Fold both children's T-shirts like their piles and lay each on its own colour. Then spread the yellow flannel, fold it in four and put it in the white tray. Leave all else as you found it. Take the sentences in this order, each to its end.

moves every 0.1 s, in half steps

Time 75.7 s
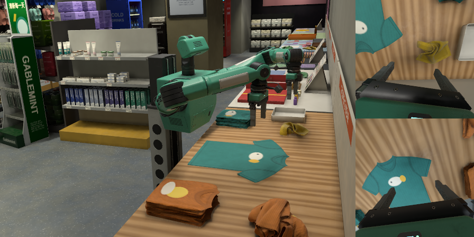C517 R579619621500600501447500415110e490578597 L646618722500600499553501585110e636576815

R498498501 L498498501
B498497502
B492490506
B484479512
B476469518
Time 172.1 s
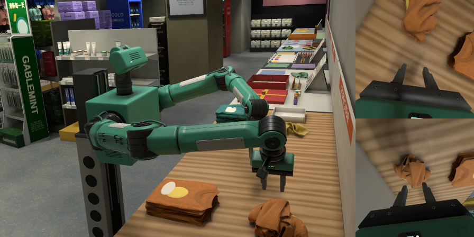C517 R564630494513593534406500534040e469590504 L571645568500594466400500498045e551581680

L506516432500488500500
L503512446499490498500
L501508462499494498500
L501504478499496498500
hold
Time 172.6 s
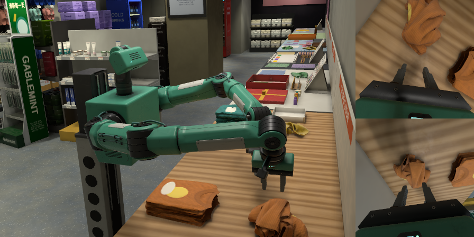C517 R564630494513593534406500534040e469590504 L571649556503594466400500492045e548585665

hold
hold
hold
hold
L498498501500496500493
L498498501500490500500
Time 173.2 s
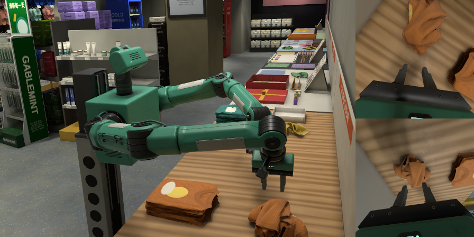C517 R564630494513593534406500534040e469590504 L572648556503594466400500491040e547585665

L497498499500484500500
L497500497500480500500
L496502495501474502500e487488479
L495504493503468501500
L494504492502466499500
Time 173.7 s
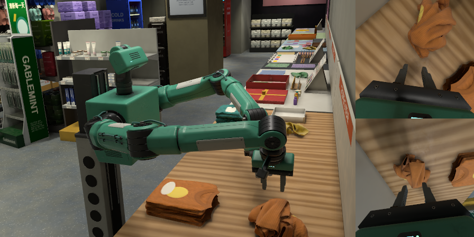C517 R564630494513593534406500534040e469590504 L571650554511594469406500466038e545581661

L494508492500466500500
L496510491501466502500
L495510489503466501500
L493514488502466499500
L493516488500466500500
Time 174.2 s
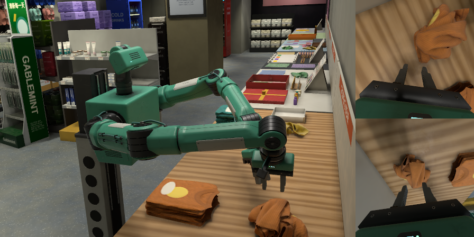C517 R564630494513593534406500534040e469590504 L570653551518595474419500441038e540579654

L495518487500466500500
L495520487503466501500
L492522486503466501500e481530460
L492524486500466500500e487538464
L494530485500466500500e489552463
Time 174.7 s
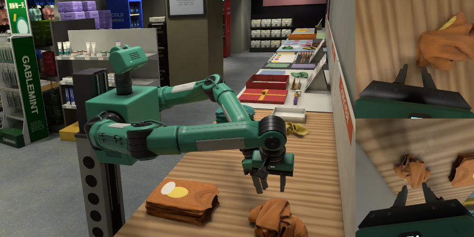C517 R564630494513593534406500534040e469590504 L569659546524595483443500418038e535584645

L496538484500468500500e488560462
L500546485500472500500e484560461
L500548485500476500500e484568463
L500540489500482500500e486560471
L500528496499490498500
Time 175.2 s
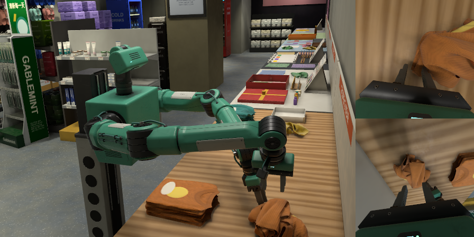C517 R564630493513593534406500534040e469590504 L569672541527596490465500406038e532599636

L497512499499496498500
hold
hold
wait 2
L499498503
L499500503
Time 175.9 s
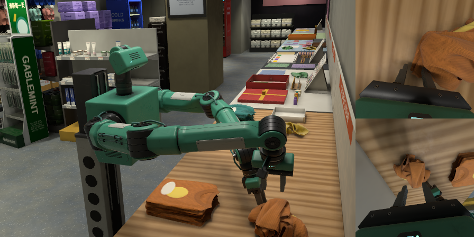C517 R564630494513593534406500534040e469590505 L569673541528596490466500406038e531600635

L499502503
L501502502
L501504502
L499504503
L499504503
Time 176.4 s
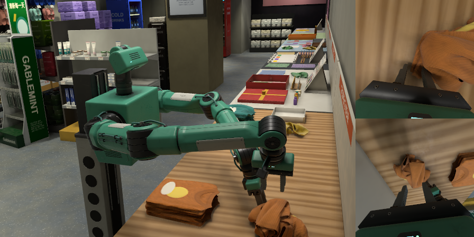C517 R564630494513593534406500534040e469590505 L569674541528596490466500406038e531601635

L502504504
hold
hold
L499502503
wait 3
L499502503500498500487
hold
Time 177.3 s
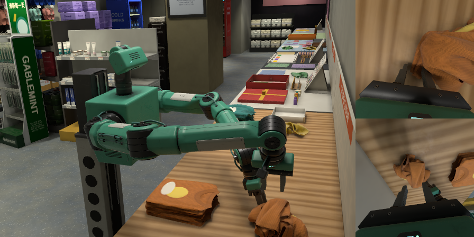C517 R564630494513593534406500534040e469590505 L569675541528596490467499406037e531601635

hold
hold
L498502505
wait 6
L500504504502500499490
L500504504502500499490
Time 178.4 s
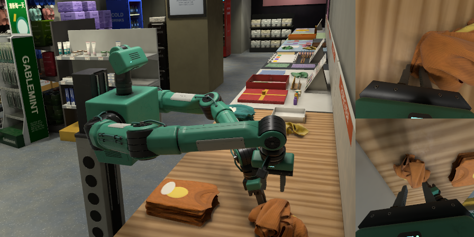C517 R564630494513593534406500534040e469590505 L569675541528595490467499406016e531602635

L497504503502500499490
L498504505500500500496
hold
L500504504
hold
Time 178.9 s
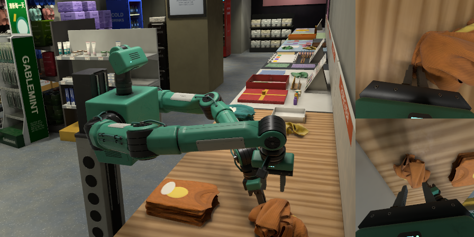C517 R564630494513593534406500534040e469590505 L569675541528595489467499406012e531601635

hold
hold
L498504505503500501494
L500504504503500501494
hold
hold
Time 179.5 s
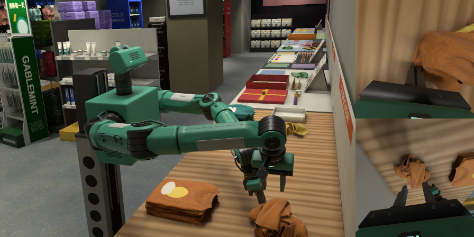C517 R564630494513593534406500534040e469590505 L569675541527596490467500406004e530602634

hold
hold
hold
hold
hold
hold
L497506503
hold
hold
L500504504
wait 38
L499496507
L499492513
L501486517499500498500
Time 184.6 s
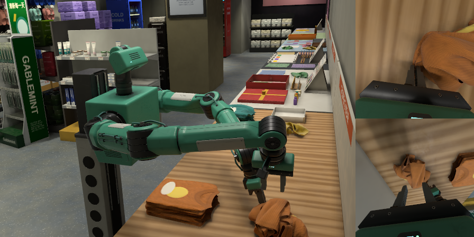C517 R564630494513593534406500534040e469590505 L570674542527596490467500406004e531601635

L502478519
L503468523
L502464525500502500500
L505458528499508498500
L504452529498514496500
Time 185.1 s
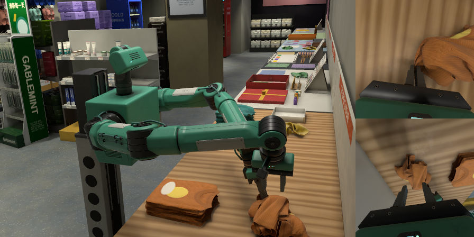C517 R564630494513593534406500534040e469590505 L571665548529595488463500407004e536593642

L507442532496518495500
L509438535496520495500
L509434537498520494500
L507432536498522494500
L509428535496522495500
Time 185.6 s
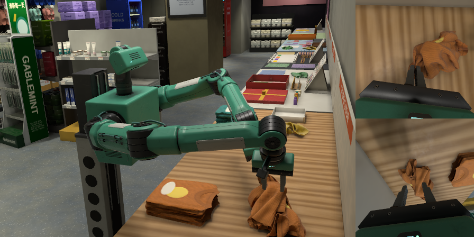C517 R564630494513593534406500534040e469590505 L573648557531593479446500416004e542580657

L509428535495522493500
L507428532495522493500
L506426530496524495500
L505424526496522495500
L503424523495520493500
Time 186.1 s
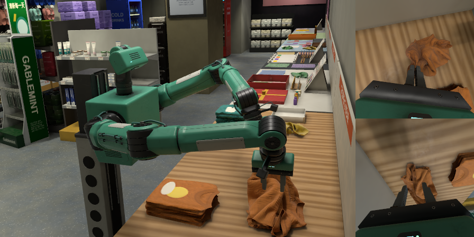C517 R564630494513593534406500534040e469590504 L575630564531590470431500428004e545571672

L500422520492518492500e500474537
L500424520491516495500e499476538
L499422518491516495500
L497424519491516495500
L496422517491516495500
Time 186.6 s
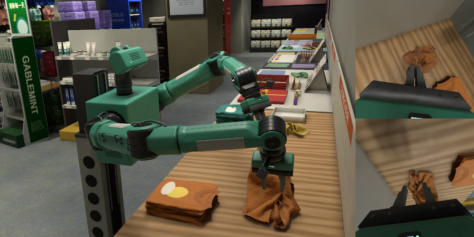C517 R564630494513593534406500534040e469590505 L575608569530585457419499441004e544563683

L496420517490516496500
L495420515489516494500
L495422515491516493500
L495420515491516495500
L495420515491516495500
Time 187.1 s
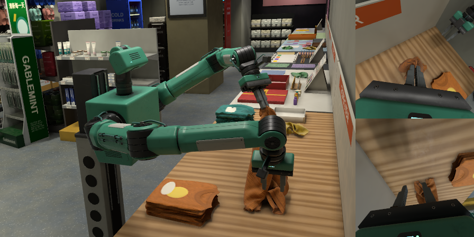C517 R564630494513593534406500534040e469590505 L575588572527580447412499453004e544560692

L495422515491516495500
L495418515491516493500
L495420515489516494500e497490512
L495422515490514496500
L498420516490510496500
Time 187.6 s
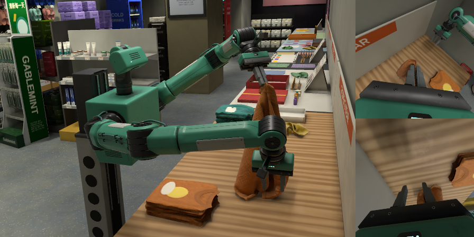C517 R564630494513593534406500534040e469590504 L574567575523574436406500466004e543557696

L498422516490508498500
L498420516490506498500
L498420516490504498500
L497422514492504497500
L498422516492504497500
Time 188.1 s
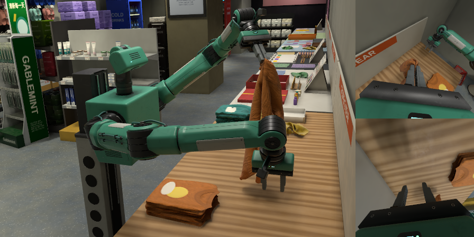C517 R564630494513593534406500534040e469590504 L574544579521567429404500472004e540553697

L497426514490504498500
L497430514490504498500
L499436513492504497500
L499442513492504497500
L498450512
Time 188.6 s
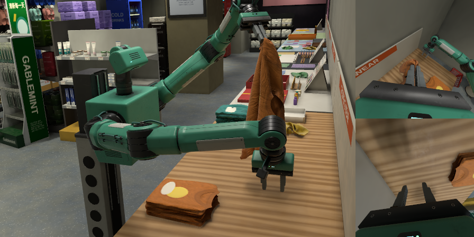C517 R564630494513593534406500534040e469590504 L574527582519561423403500476004e537549695

L498456510495502498500
L497462508495502498500
L499468509496502500500
L499476509496502500500
L499482507
